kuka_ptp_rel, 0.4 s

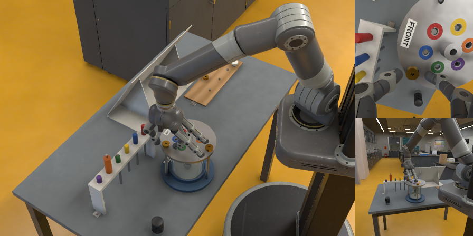R joints -52 25 -38 109 3 61 173, 527 177 206, 0 0 -100, -100 8 0, 41, tips 0 -34 176, 30 125 157, 0 31 178, -30 126 156. Torso joints 750. Base. Camera 291 1197 1431, 13 -67 -73, -98 -19 0

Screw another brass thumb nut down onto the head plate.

PTP_REL {A1 4.28, A2 -1.19, A3 5.31, A4 -0.01, A5 -2.87, A6 -0.73, A7 -19.79}
GRIP(39.9)
